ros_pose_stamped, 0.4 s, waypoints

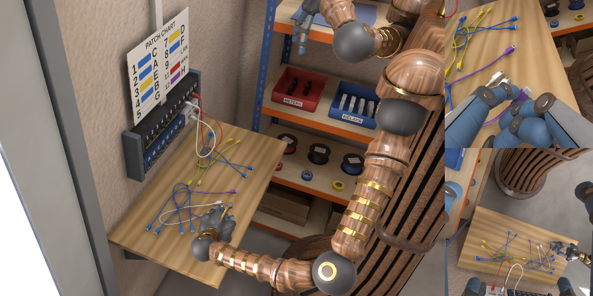R 355 -165 592, -19 15 -97, 43 90 5, 195, tips 0 -110 179, 109 0 179, 0 109 179, -109 0 179. L 529 282 49, 4 -88 -47, -87 -26 41, 0, tips 0 -21 146, 12 0 180, 0 25 104, -17 0 182. Base. Camera 266 1226 1254, 22 -72 -66, -94 -34 5
right_pose: {position: {x: 0.3555, y: -0.1654, z: 0.5922}, orientation: {x: -0.218, y: -0.968, z: -0.051, w: 0.112}}
right_gripper: {position: 0.1954}
right_thumb: {thumb_x: 0.0000, thumb_y: -0.1097, thumb_z: 0.1789}
right_index: {index_x: 0.1094, index_y: 0.0000, index_z: 0.1790}
right_middle: {middle_x: 0.0000, middle_y: 0.1095, middle_z: 0.1790}
right_ring: {ring_x: -0.1094, ring_y: 0.0000, ring_z: 0.1790}
left_pose: {position: {x: 0.5290, y: 0.2821, z: 0.0491}, orientation: {x: 0.745, y: -0.427, z: 0.273, w: 0.434}}
left_gripper: {position: 0.0000}
left_thumb: {thumb_x: 0.0000, thumb_y: -0.0210, thumb_z: 0.1465}
left_index: {index_x: 0.0116, index_y: -0.0005, index_z: 0.1805}
left_middle: {middle_x: 0.0000, middle_y: 0.0249, middle_z: 0.1040}
left_ring: {ring_x: -0.0170, ring_y: -0.0001, ring_z: 0.1815}
base: {forward: 0.0000, left: 0.0000, turn_left: 0.000}

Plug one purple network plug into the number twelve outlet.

right_pose: {position: {x: 0.3555, y: -0.1661, z: 0.5921}, orientation: {x: -0.219, y: -0.968, z: -0.053, w: 0.113}}
right_thumb: {thumb_x: 0.0000, thumb_y: -0.1096, thumb_z: 0.1789}
right_middle: {middle_x: 0.0000, middle_y: 0.1094, middle_z: 0.1790}
left_pose: {position: {x: 0.5289, y: 0.2824, z: 0.0403}, orientation: {x: 0.760, y: -0.477, z: 0.235, w: 0.374}}
left_thumb: {thumb_x: 0.0000, thumb_y: -0.0261, thumb_z: 0.1397}
left_index: {index_x: 0.0014, index_y: -0.0004, index_z: 0.1751}
left_middle: {middle_x: 0.0000, middle_y: 0.0249, middle_z: 0.1104}
left_ring: {ring_x: -0.0076, ring_y: -0.0001, ring_z: 0.1770}
base: {forward: 0.0001, left: -0.0002, turn_left: 0.000}
